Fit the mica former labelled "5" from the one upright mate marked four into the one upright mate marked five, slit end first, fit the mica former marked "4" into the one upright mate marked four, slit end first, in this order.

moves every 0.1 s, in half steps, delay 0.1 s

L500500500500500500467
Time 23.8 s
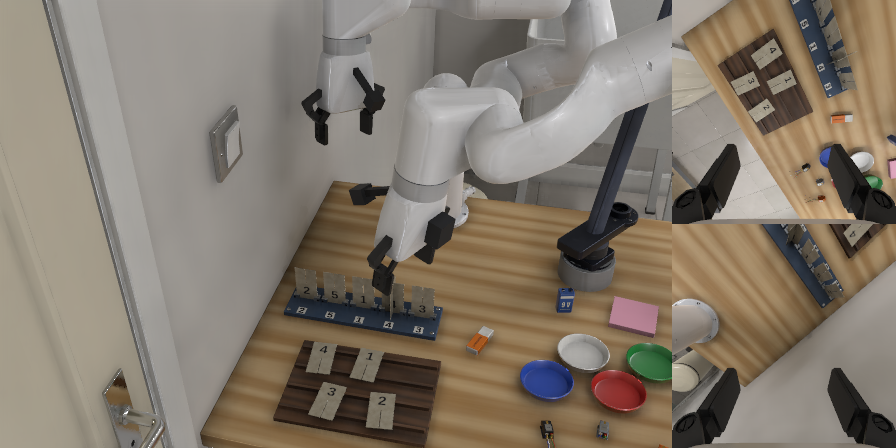C535 R500664558497599484417489446089e607619565 L520670465488599506567504574089e633590458

L500504507502498504500
L502512518503494509500
L507522536506490516500
L509530552509486523500
L510534560511482529500
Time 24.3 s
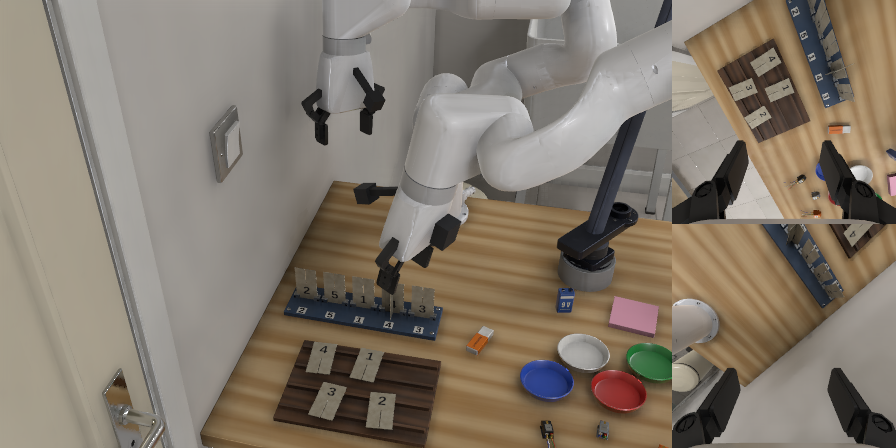C535 R500664558497599484417489446089e607619565 L521673470480598509563506577070e636589458

L514538562513482531500
L515538563515482532500
L517536564516482533500
L517538564519482532500
L517542564519484532500
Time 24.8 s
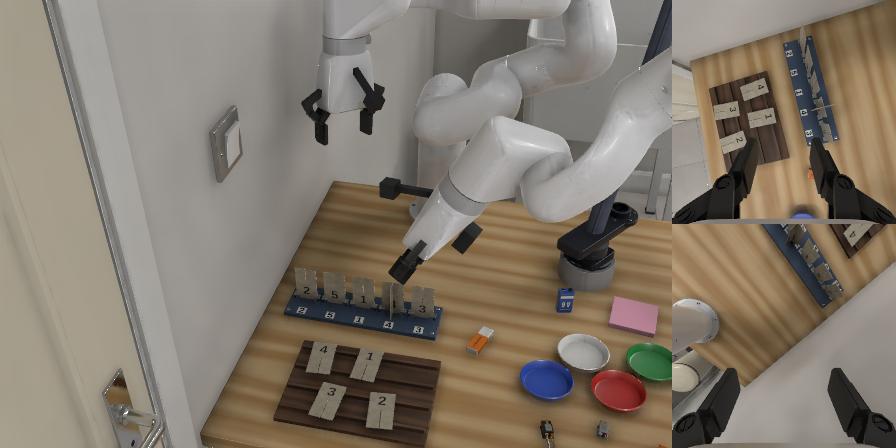C535 R500664558497599484417489446089e606619565 L524682486453587515547510588056e643587460

L514544558518484531500
L510546557519484529500
L504546551521484529500
L499550545521488526500
L492540530516490523500
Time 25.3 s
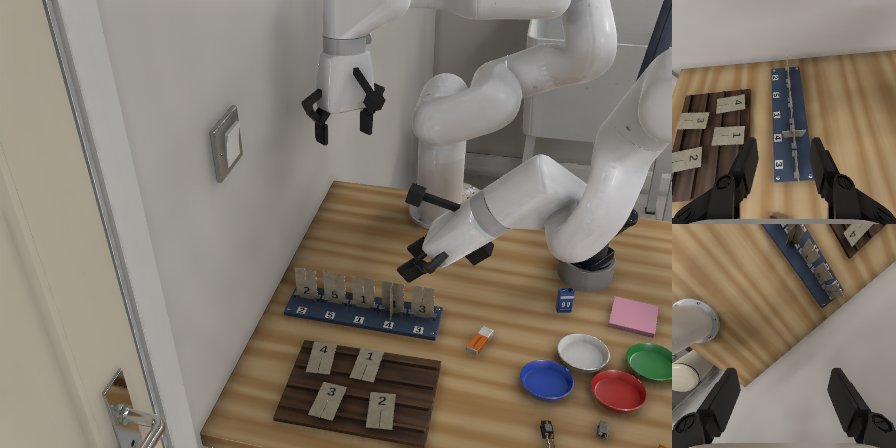C535 R500664558497599484417489446089e607619565 L527693501430568521532504595056e632590464

L489532517512492515500
L492518509508494510500
hold
hold
hold
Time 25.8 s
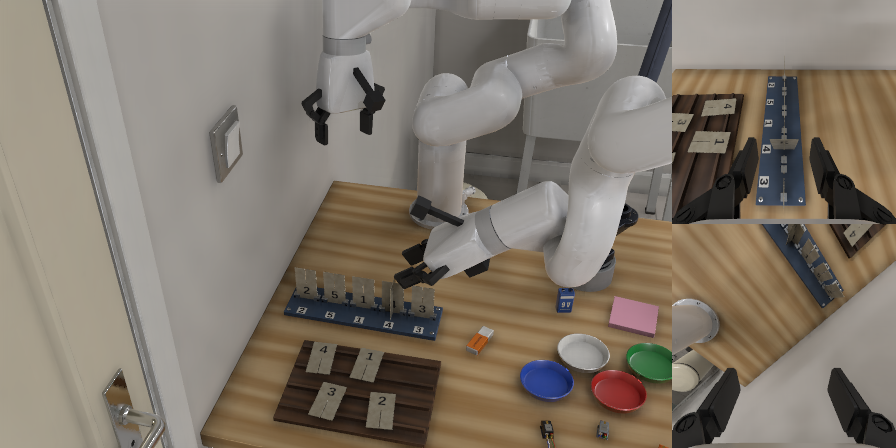C535 R500664558497599484417489446089e607619565 L525699504423560522527500596056e617597466

hold
L492508502500500500496
L483516503
L479526505
L478532507
L482536505500502500500
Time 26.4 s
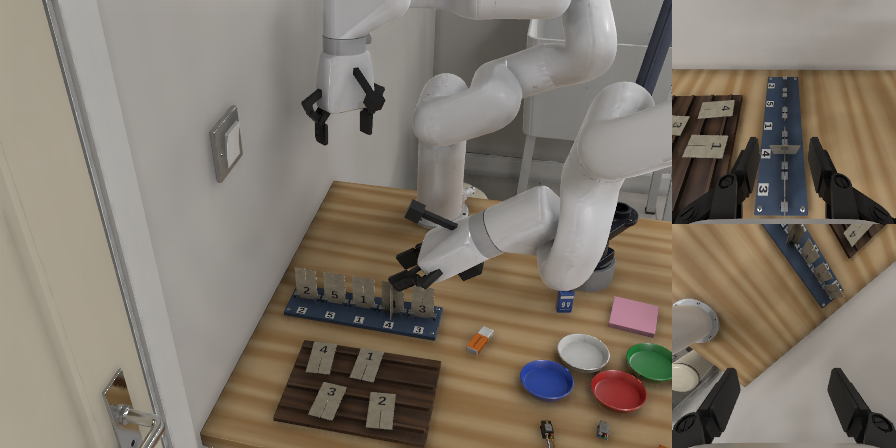C535 R500664558497599484417489446089e607619565 L522702505423560522527500596052e613599467

L486530503
L492524502
L499516502
L500506500
hold
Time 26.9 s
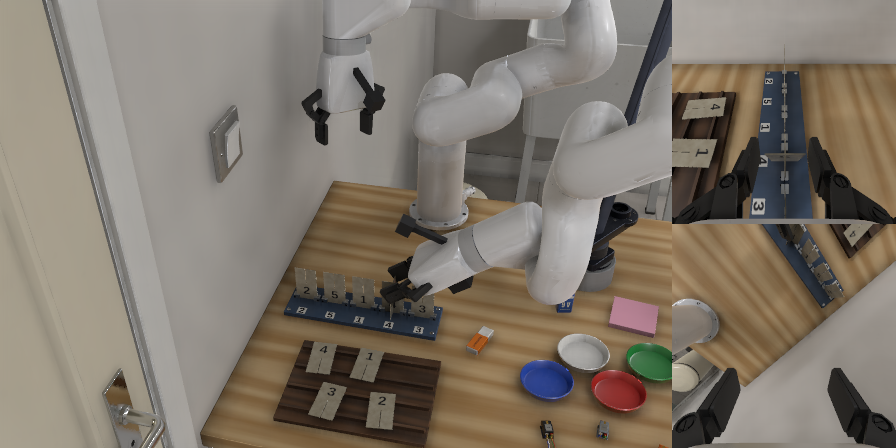C535 R500664558497599484417489446089e607619565 L519709506423560522528500596052e606605468

hold
L499500502500500500472
hold
hold
hold
hold
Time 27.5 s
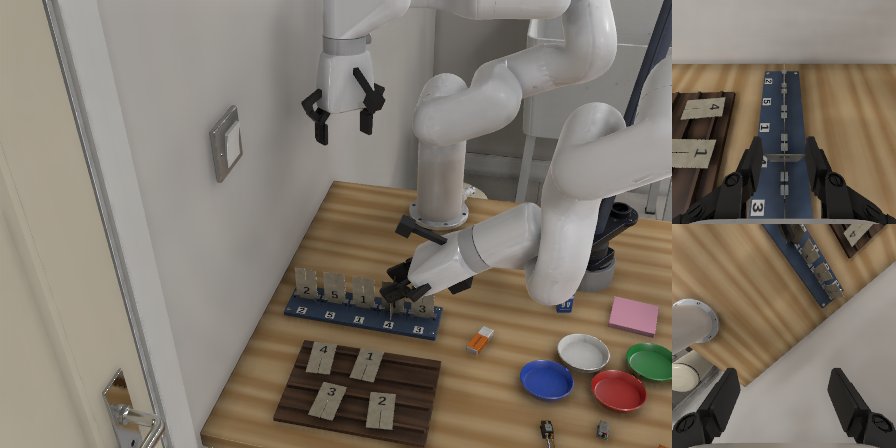C535 R500664558497599484417489446089e607619565 L519709506423560522528500596042e605605468

hold
hold
hold
hold
hold
L501494498
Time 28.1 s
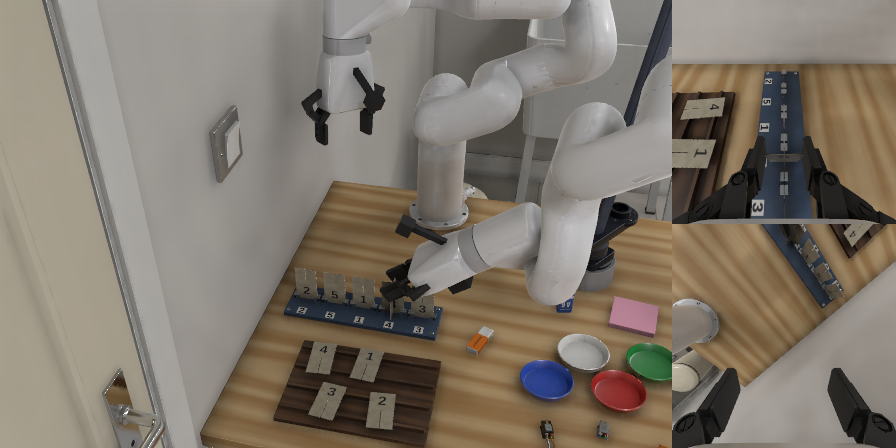C535 R500664558497599484417489446089e607619565 L519709506423559522528500596039e605605468

L501486498
L501472498
L500458500
L500446500
L500436500
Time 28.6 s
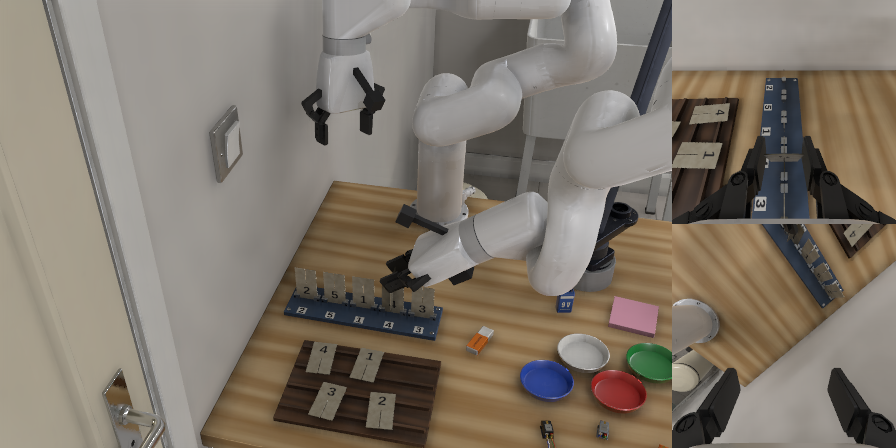C535 R500664558497599484417489446089e607619565 L519704506423559522528500596039e609602467

L501434498
L498442499
L492458502
L480470508
L461480512
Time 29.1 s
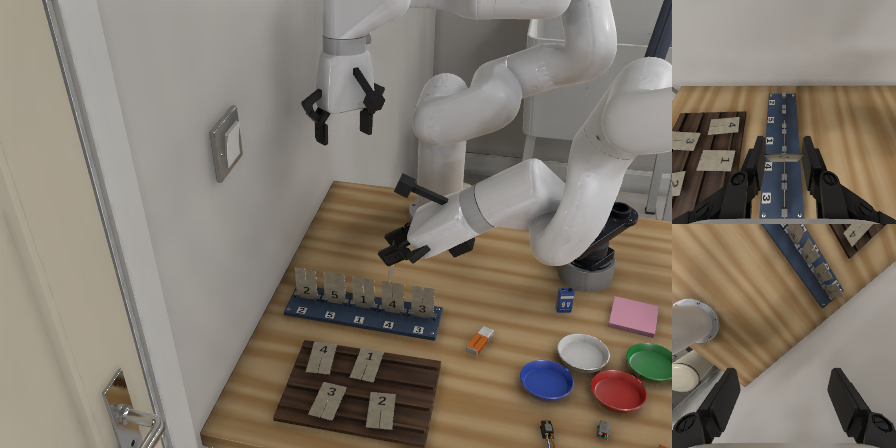C535 R500664558497599484417489446089e606619565 L518689506423560522528500596039e623594466

L440486517
L428496521
L424502523
L428508521
L438512516
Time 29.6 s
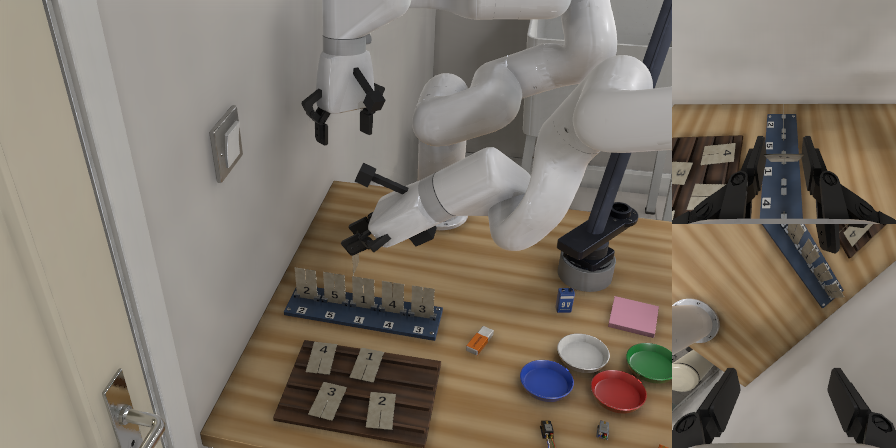C535 R500664558497599484417489446089e607619565 L501687511423560522528500596039e616598469

L459516511
L477516509
L491512503
hold
hold
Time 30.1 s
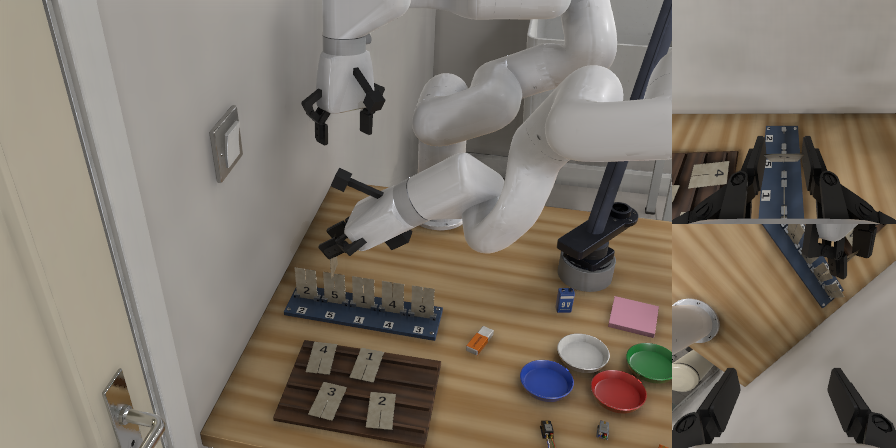C535 R500664558497599484417489446089e607619565 L493690513423560522528500596039e608603472

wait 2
L500502500
L499506502
L497510501
L500512500
L500512500
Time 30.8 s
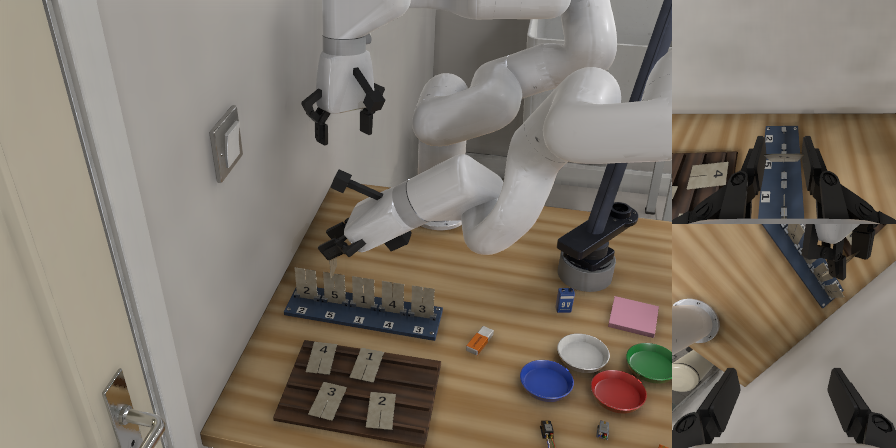C535 R500664558497599484417489446089e607619565 L493691513423560522528500596039e608604472

L500514500
L500514500
L500510500
L500510500
L500512500
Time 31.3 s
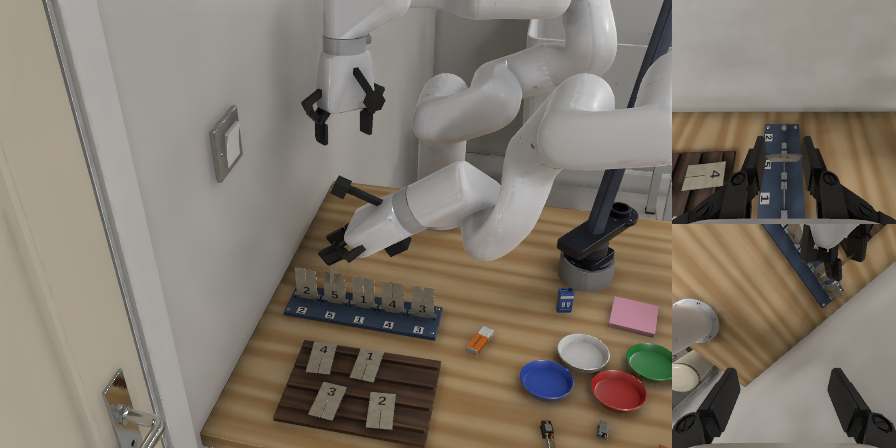C535 R500664558497599484417489446089e607619565 L493694513423559522528500596039e606605472

L500512500
L500512500
L500512500
L500512500
L500510500
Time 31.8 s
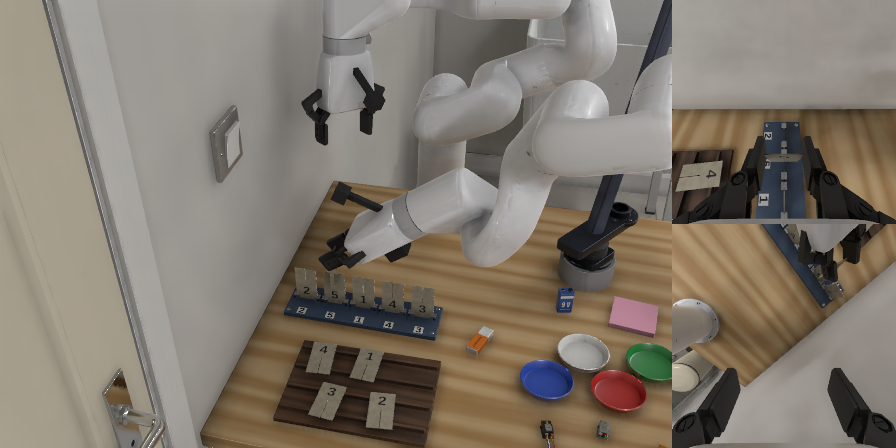C535 R500664558497599484417489446089e607619565 L493697513423560522528500596039e604607472

L500512500
L500512500
L500512500
L500512500
L500512500
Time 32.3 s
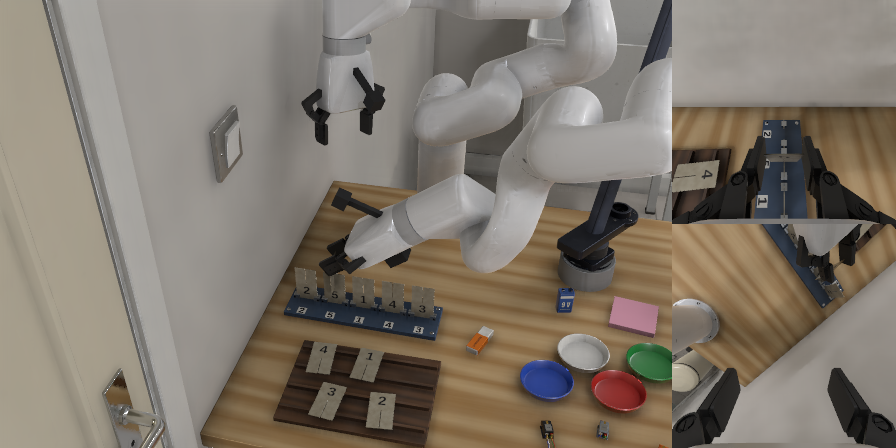C535 R500664558497599484417489446089e607619565 L493700513423560522528500596039e602609472

L500500500
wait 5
L500500500
hold
L501502498
hold
L502502497
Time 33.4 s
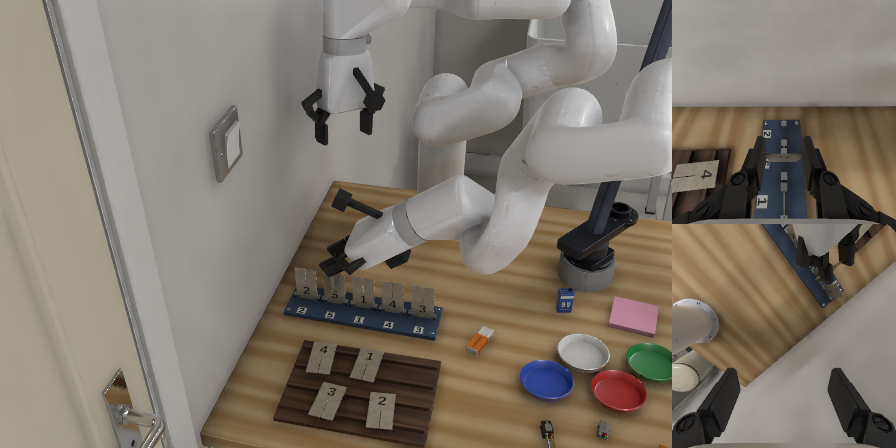C535 R500664558497599484417489446089e607619565 L493700513423559522528500596039e602609472

hold
hold
hold
L499500497
L500500500
hold
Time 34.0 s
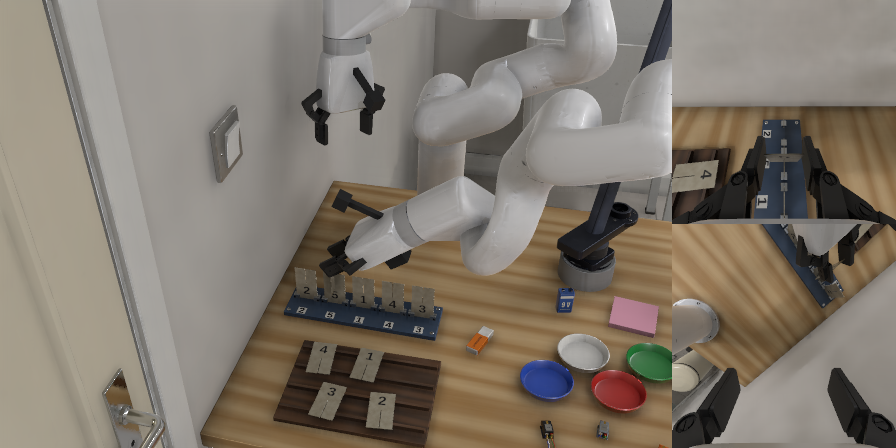C535 R500664558497599484417489446089e607619565 L493700513423559523528500596039e602609471

L499500502
hold
L498500503
hold
hold
L498500503
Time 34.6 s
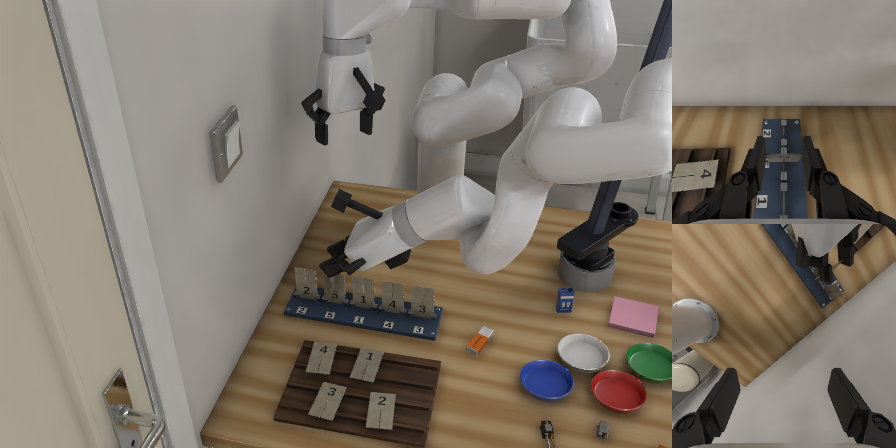C535 R500664558497599484417489446089e607619565 L493701513423560522528500596039e602609472

L499502502
L500508500
L500512500
L500512500
L500510500
L500512500
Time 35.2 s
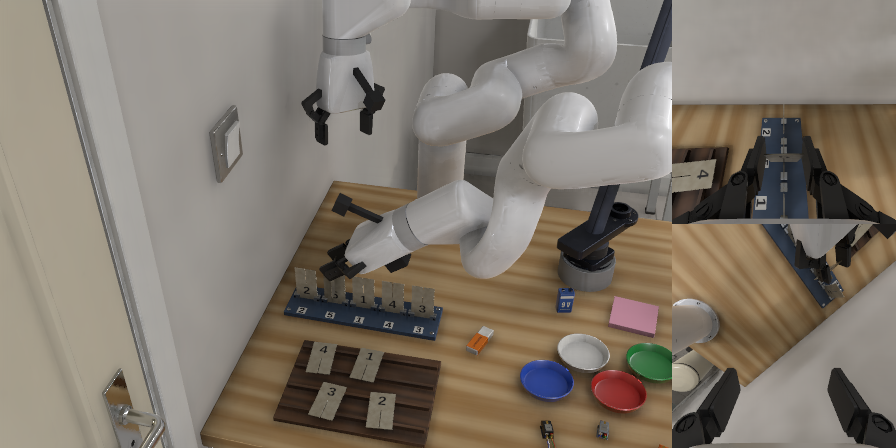C535 R500664558497599484417489446089e607619565 L493703513423559522528500596039e601610472

L500512500
L500512500
L500510500
L500512500
L500512500
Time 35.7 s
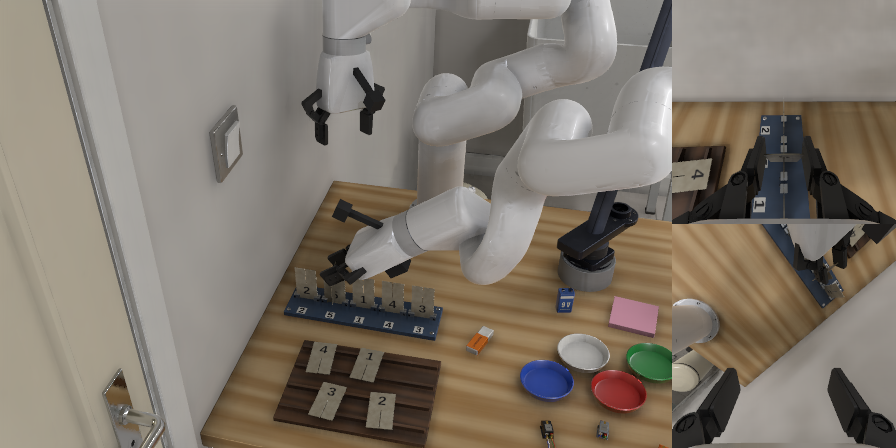C535 R500664558497599484417489446089e607619565 L493706513423559522528500596039e599612472

L500514500
L500512500
L500512500
L500510500
L500510500
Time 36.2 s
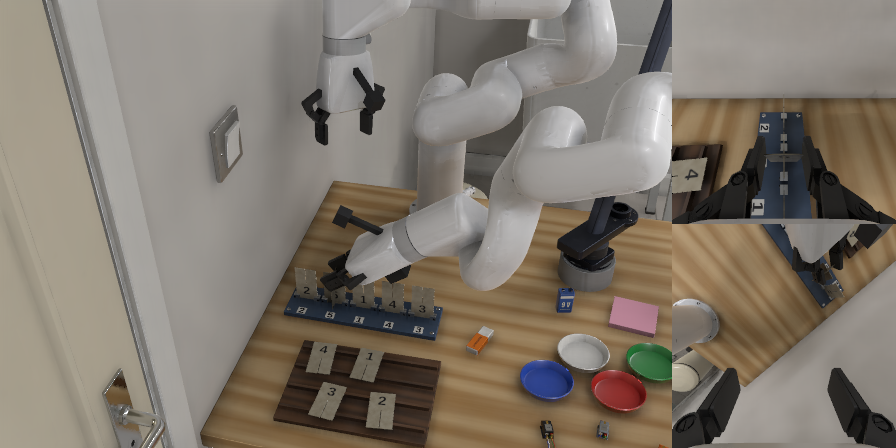C535 R500664558497599484417489446089e607619565 L493709513423559523528500596039e597614472

L500510500
hold
hold
L500506500500500500517
L500500500
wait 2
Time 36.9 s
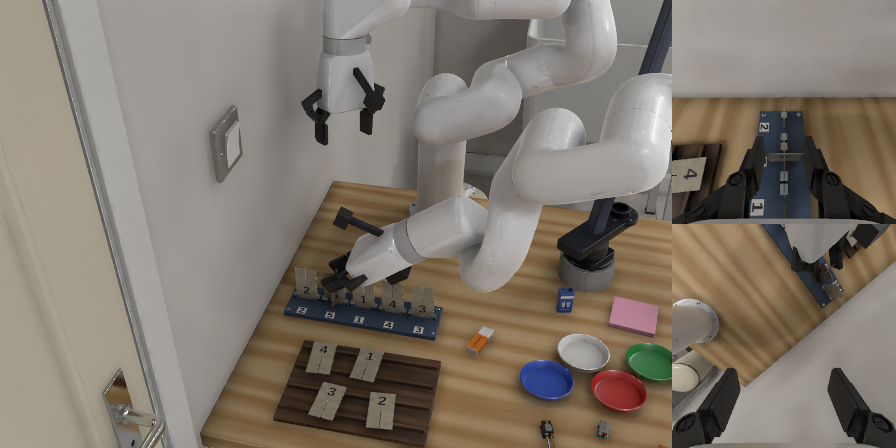C535 R500664558497599484417489446089e607619565 L493709513423559522528500596045e597614472

hold
hold
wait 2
R497506483497504498466 L500484500
R496514463492508497500 L503468499
R491522441489512495500 L511442495
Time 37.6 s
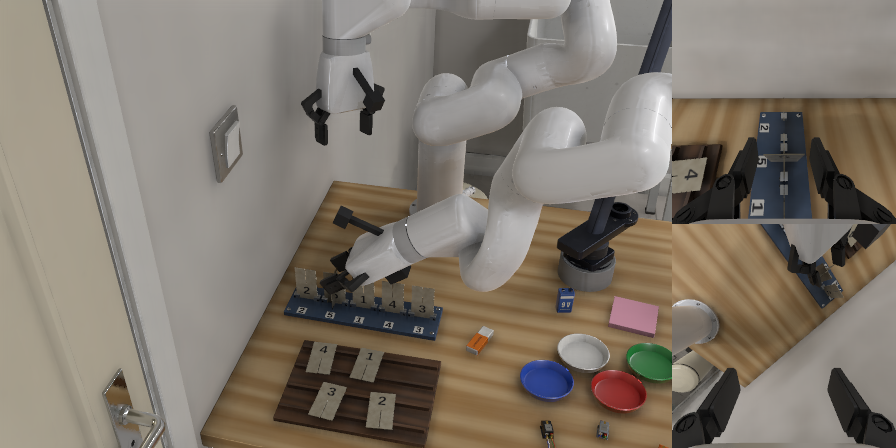C535 R500665557497599483416489447089e606619565 L493708513423559522528500596056e597614472

R490528426484516494500e492492497 L526432491
R488532415482518495500e492492494 L544428481500498500500
R488534410482520495500e489488498 L565440471499496497500
R486536406480520494500e487484498 L583454459499490497500
R488536407480520494500e485482497 L586466454500484500500
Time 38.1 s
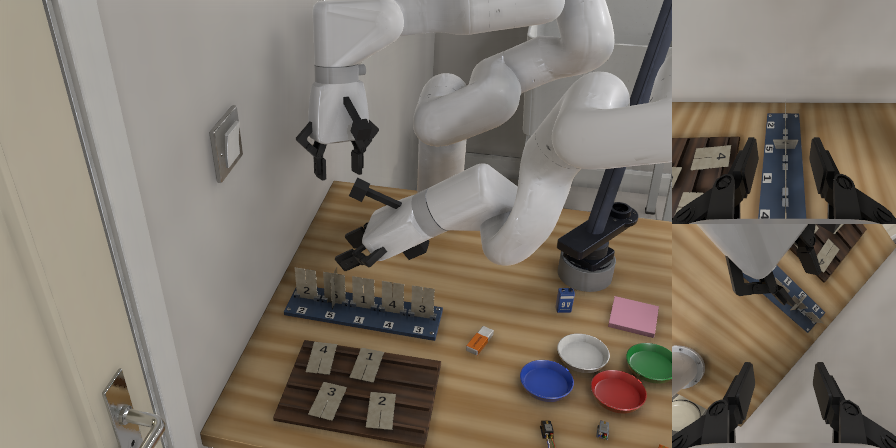C535 R497672537499596472409488461058e603615565 L503692510422559521527500596056e612600469

R488538407480520494500e481482497 L592480453500480500500
R487536409479520495500e479480495 L587484450500476500500
R485538408479520495500e476478493 L591488448500474500500
R485538411481522497500e471478490 L590492449498476499500
R487540409479522495500e466478487 L586496452498478499500
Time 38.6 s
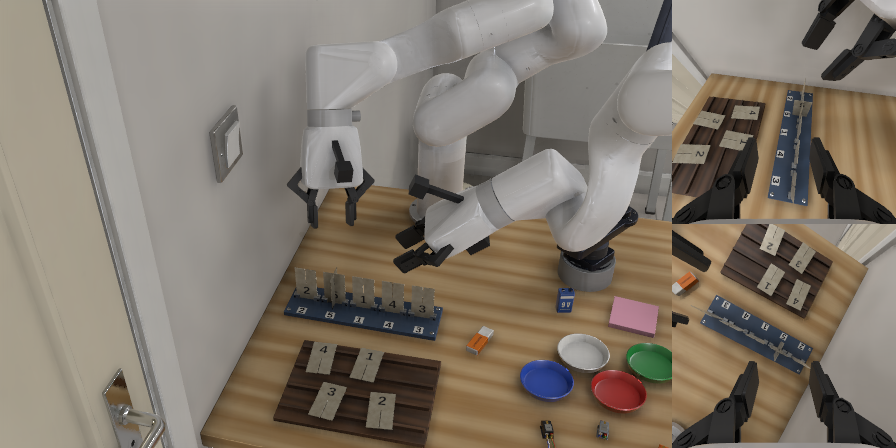C535 R494681516499591458403489478055e597609563 L523686499420559510512499599056e631591468

R487542409479522495500e460478480 L573496455498482499500
R488544410480520494500e454478476 L557500466498486499500
R488546415482520495500e451482469 L536498479
R485552418481522497500e449490461 L519500489
R489556420481520497500e456502451 L506500494500498500500
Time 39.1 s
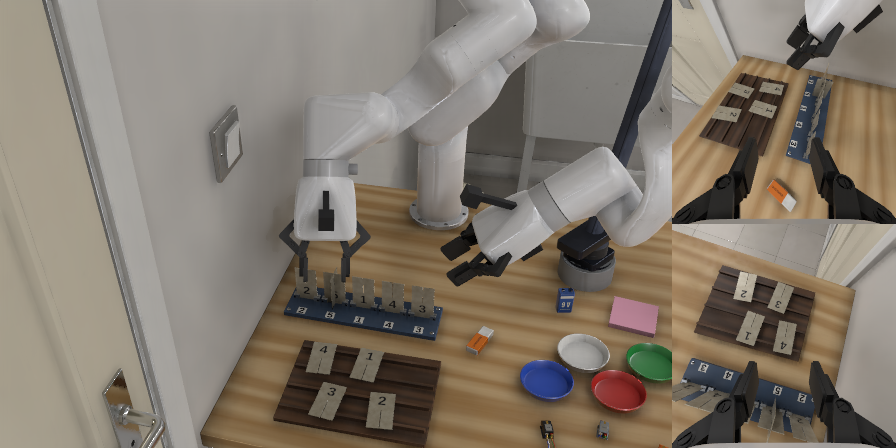C535 R490693490495582443400494499055e585603557 L543685488420559497496500600056e644588466

R490558433482520495500e468516444
R491556448483518496500
R494550469487514498500
R497538486491510499500
R498520496
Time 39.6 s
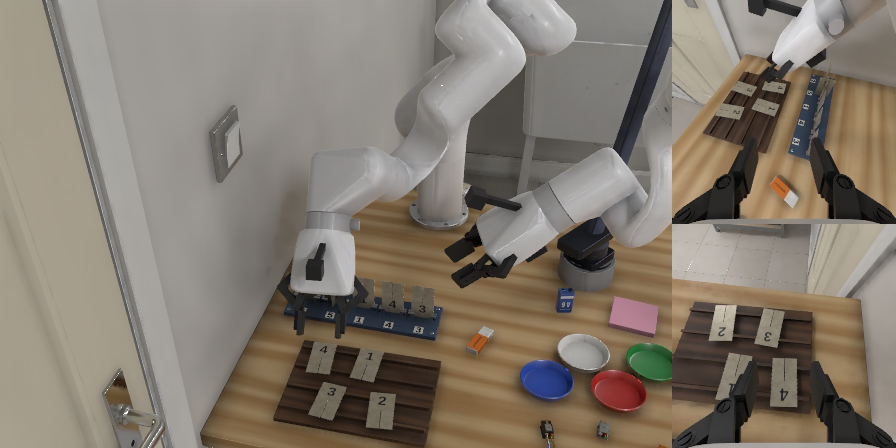C535 R488707474489573433401500516055e577607544 L544685487420559497495500600056e644588466

R498508499
hold
hold
hold
R500508500500500500497
R499518502
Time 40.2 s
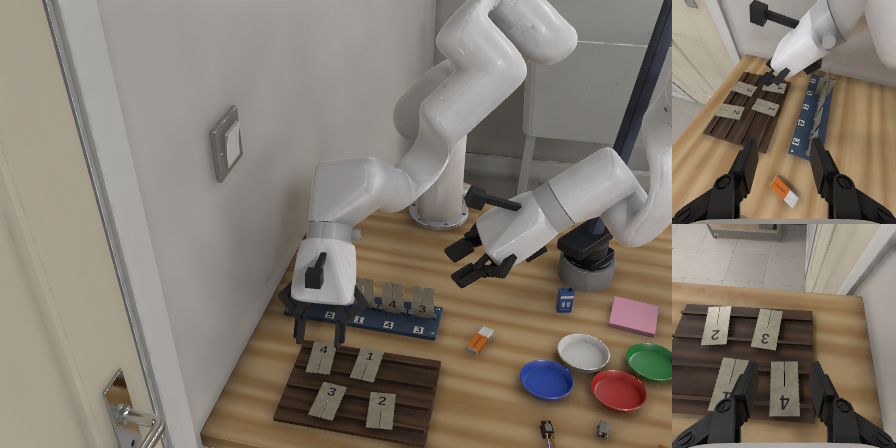C535 R488710474488572432402500518055e577608541 L544685487420559496495500600056e644588466

R499530502
R500534500
R502534501
R500528500
R499522502
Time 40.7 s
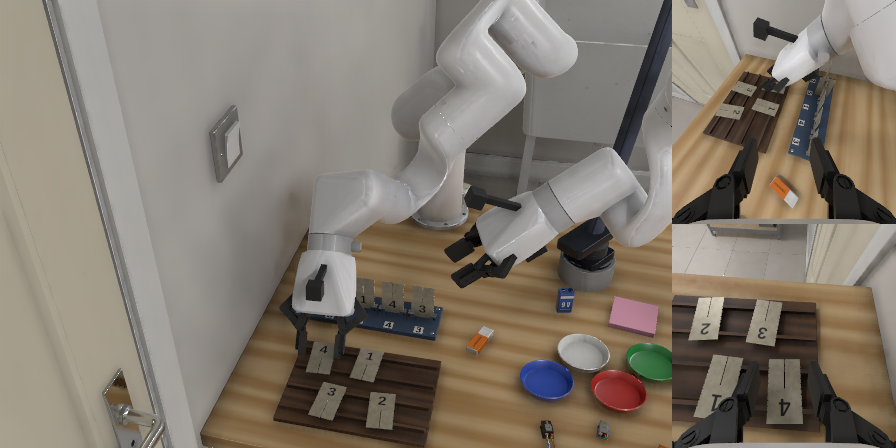C535 R488717474488572432402500518052e576613537 L544685487420560496495500600056e644588466

R500514500
hold
hold
hold
R501500498500500500472
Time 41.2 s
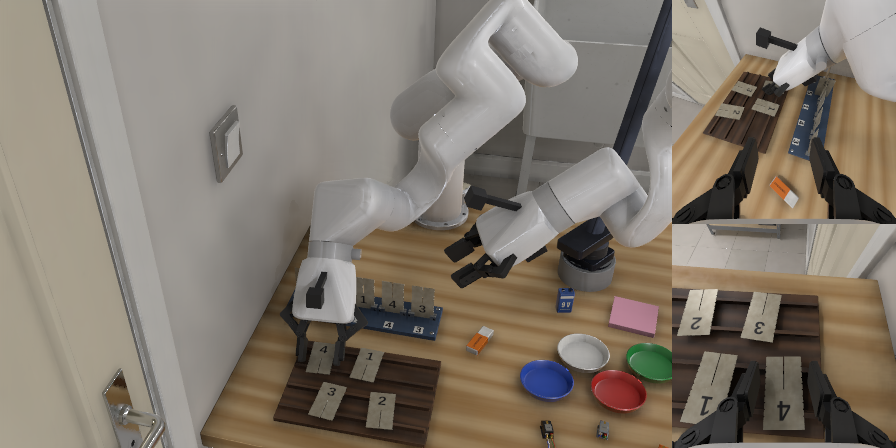C535 R487721474488572432402500518052e576615534 L544685487420559496495500600056e644588466

hold
hold
hold
hold
hold
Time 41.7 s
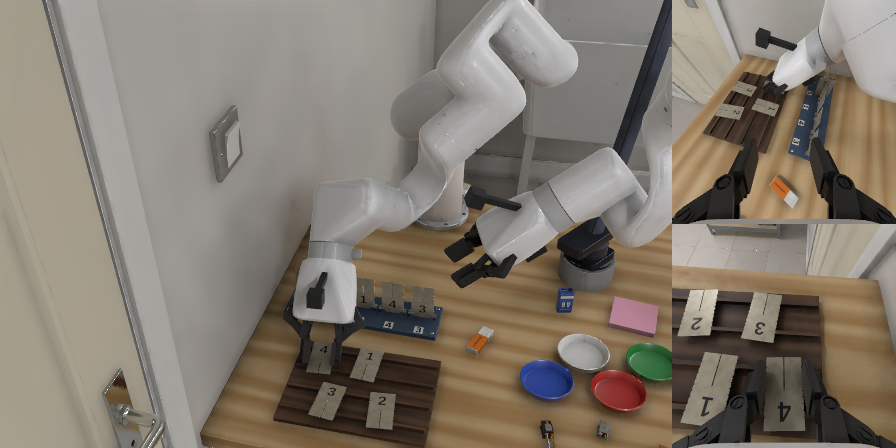C535 R488721474488572432402500518039e576615534 L544685487420559496495500600056e644588466

hold
hold
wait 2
R502484501
R502466501e499472526
R506450502504506498500
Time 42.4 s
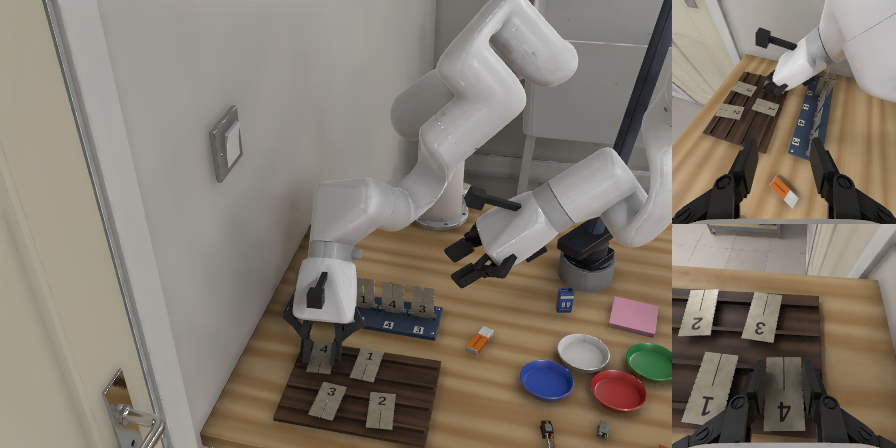C535 R488720474488572432402500518039e577614535 L544685487420559496495500600056e644588466

R513446506510512492500
R520452506514520486500
R519462508518526483500
R523470506520530482500
R523472506518530481500
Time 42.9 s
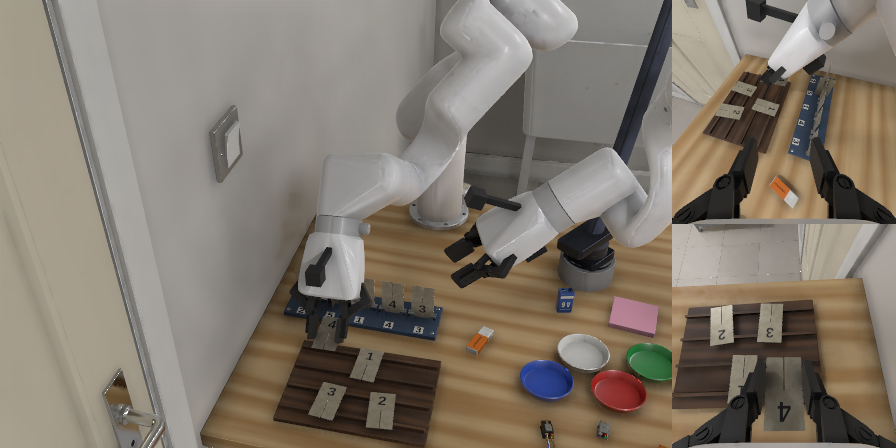C535 R491708476486579440405506531039e578604548 L544685487420559496495500600056e644588466

R524478507519530479500
R524482507518528476500
R527486506518526476500
R525488510517526475500
R528490509518526473500
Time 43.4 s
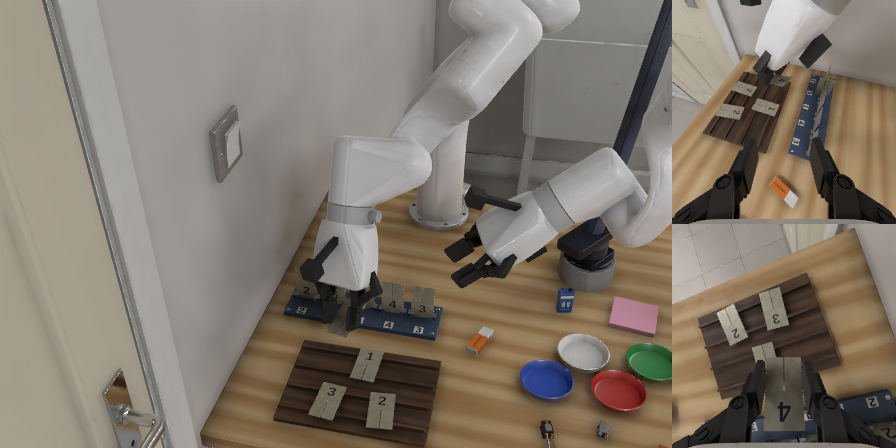C535 R497702477488589456417515554039e580601555 L544685487420559496495500600056e644588466

R526492508518526473500
R527492506518524473500
R526494508517524471500
R526494508517524471500e488502485
R528494509516522470500e485500483
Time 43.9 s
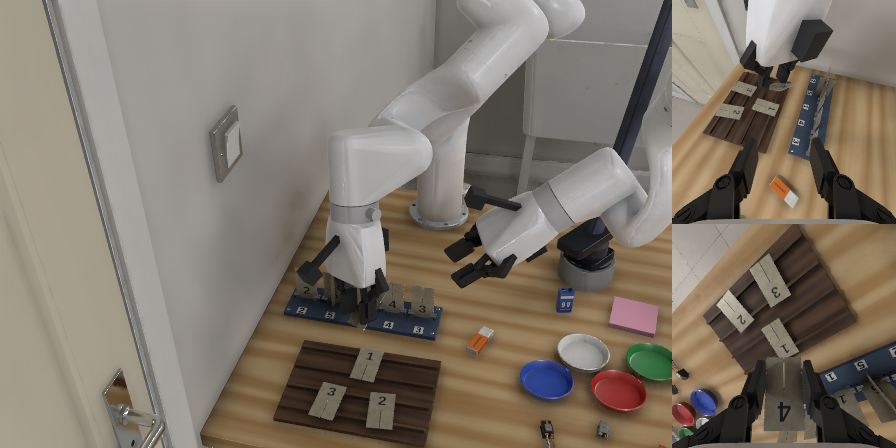C535 R505700480503597474439522576039e582603554 L544685487420559496495500600056e644588466

R529496507516520470500
R526496508518520469500
R530498506518520469500
R529498507517520468500
R529498507517518468500
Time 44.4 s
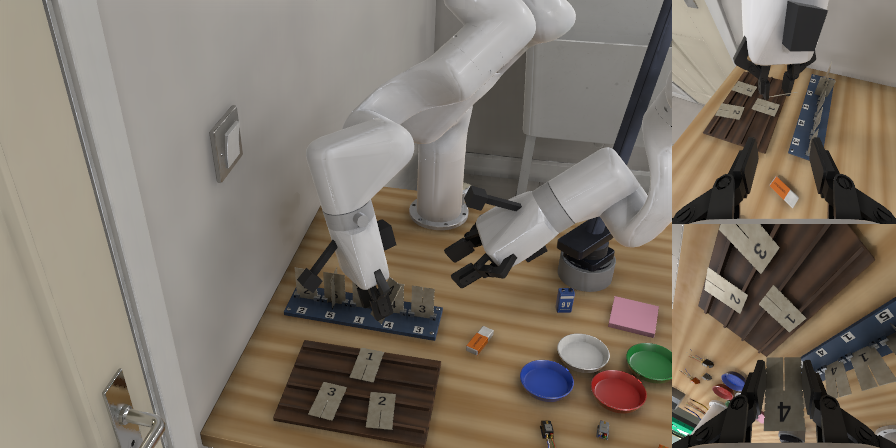C535 R512699482525596487462523589039e576602550 L544685487420560496495500600056e644588466

R529498507518516469500
R532498507520516467500
R532500510520516467500
R532500510520516467500
R535502509520514467500
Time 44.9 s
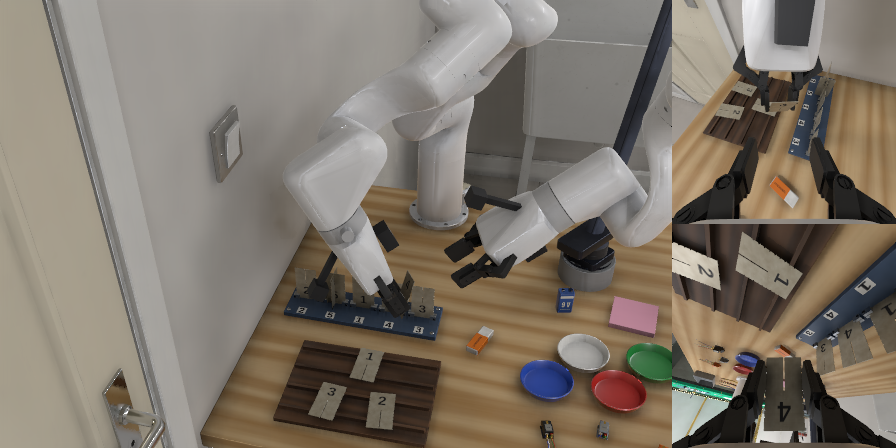C535 R520698484550587496482515597039e567602544 L544685487420560496495500600056e644588466

R533500508517512471500
R533500508516510472500
R529502507512508479500
R520504506510506485500
R511502502
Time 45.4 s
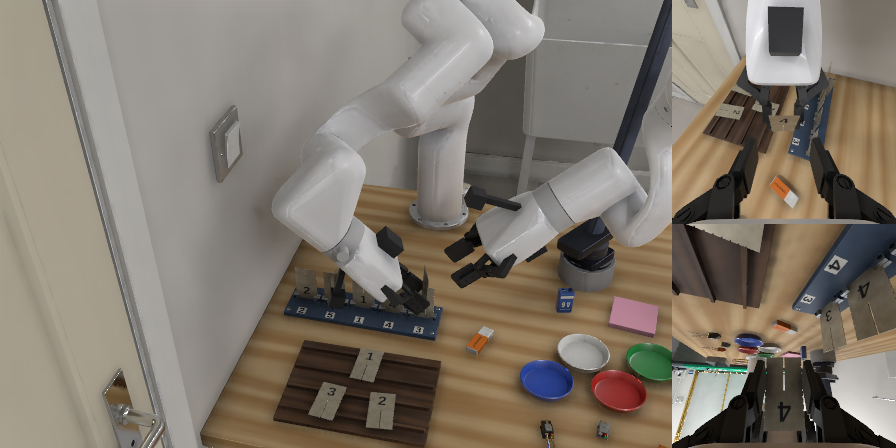C535 R529699486569572503494502600039e561605539 L544685487420560496495500600056e644588466

R504500501
hold
hold
L490502501500500500496
L481506499
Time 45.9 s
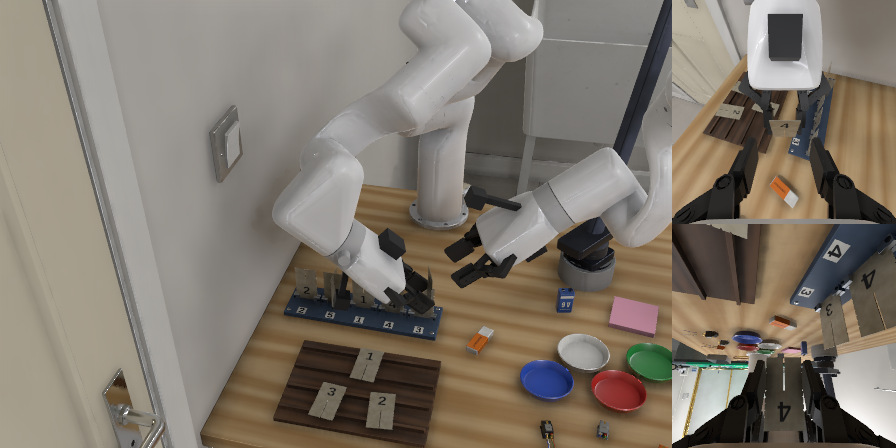C535 R530699487572570503495500600039e561605538 L544685487420559497496500600056e644588466

L471510497
L467512499
L465512498
L471510500
L478506500
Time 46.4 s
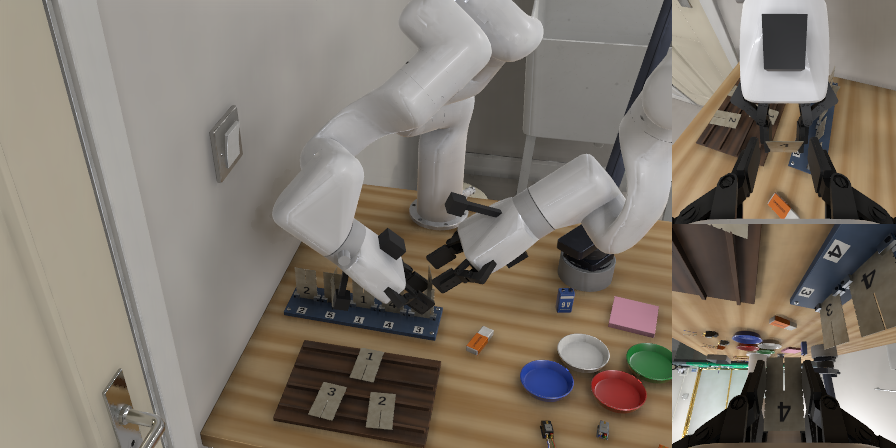C535 R530699487572570503495500600039e561605538 L536687487420560496495500600052e637589467

L486504500
hold
hold
hold
L500500500500500500472
hold
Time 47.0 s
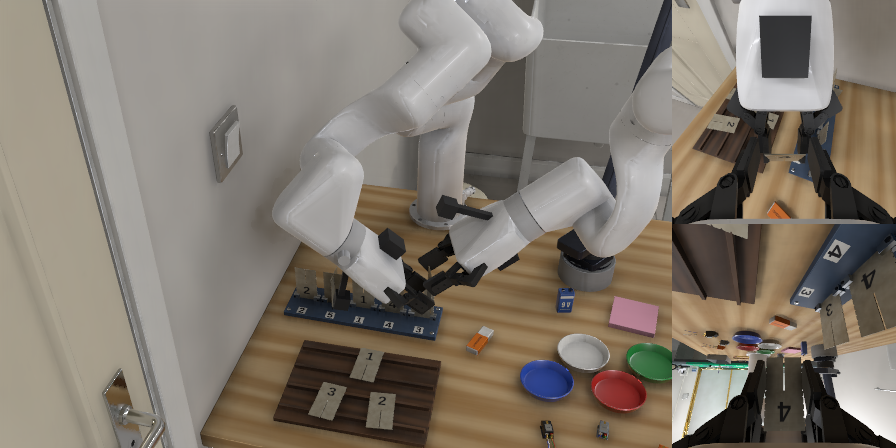C535 R530699487572570503495500600039e561605538 L533688487420560496495500600052e633590468

hold
hold
L500500500
hold
hold
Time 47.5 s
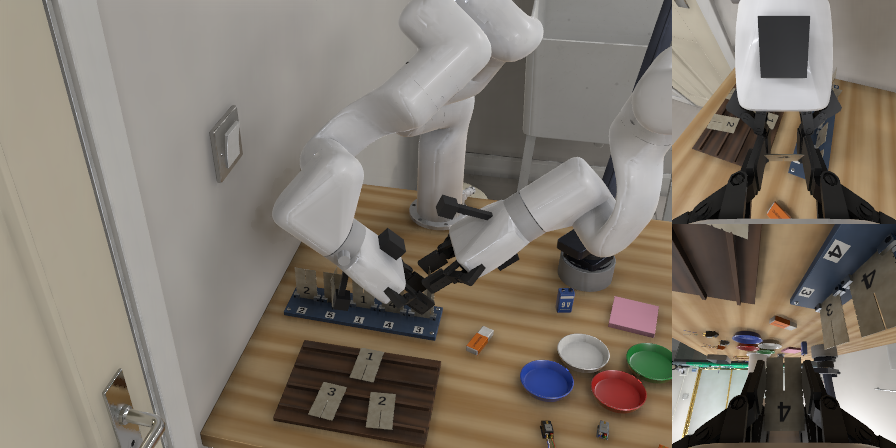C535 R530699487572570503495500600039e561605538 L533688487420560496495500600039e633590468

hold
R500500500500500500521
hold
hold
hold
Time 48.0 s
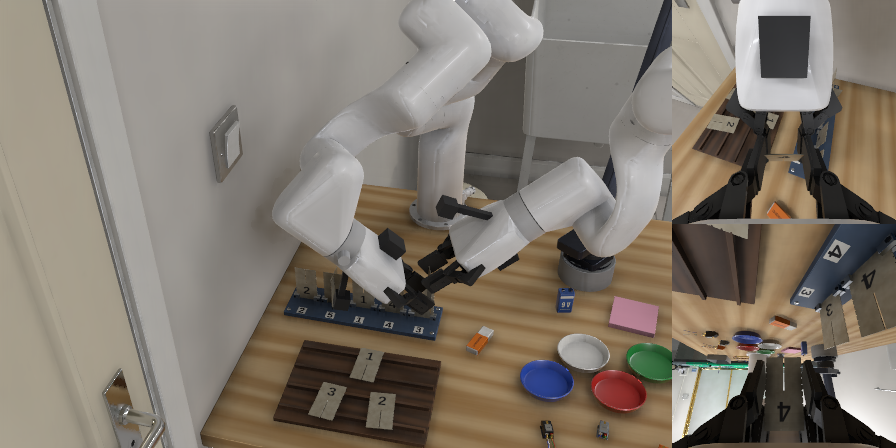C535 R530699487572570503495500600042e561605538 L533688487420560496495500600039e633590468

hold
hold
hold
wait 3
R484498499
R466498494 L499500502
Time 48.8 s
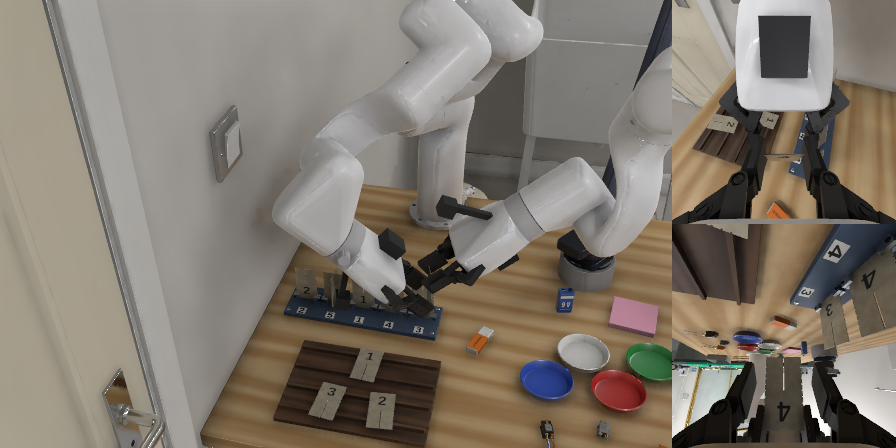C535 R530699487572570503495500600060e561605538 L533688487420560496495500600039e633590468

R446494483 L493496510500504500500
R442492471 L484494523500510500500
R443486459 L474492535500516500500
R455486455 L467492545500522500500
R471488461 L463494552500526500500
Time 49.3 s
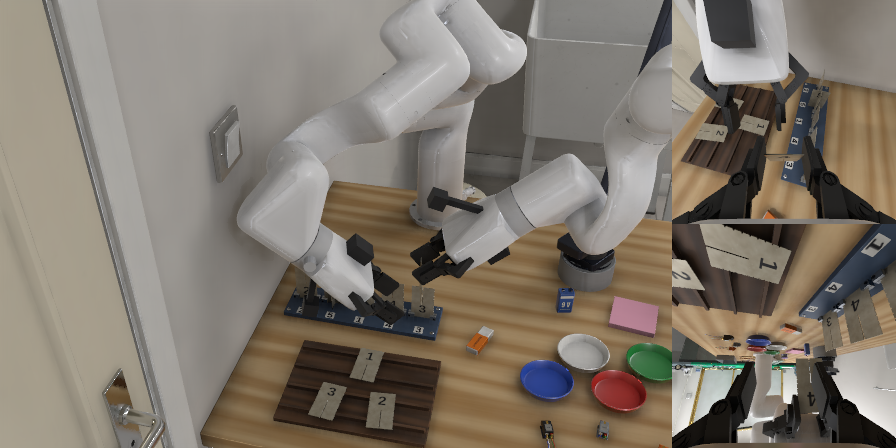C535 R517697481571570503496500600060e553611531 L530687491420560501502500600039e633590468

R481492475 L460496555500526500500
R493494486 L464504550502524501500
R499498494 L469510542502522501500
L482518527500516500500
L489516517500512500500
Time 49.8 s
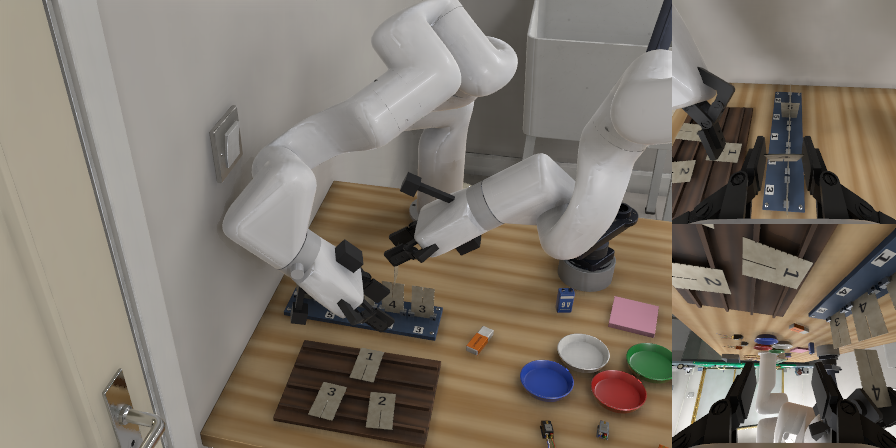C535 R513695475572570503495500600060e549614528 L520688504422559519524501597039e626592467

hold
L500504500
hold
hold
hold
L500504500
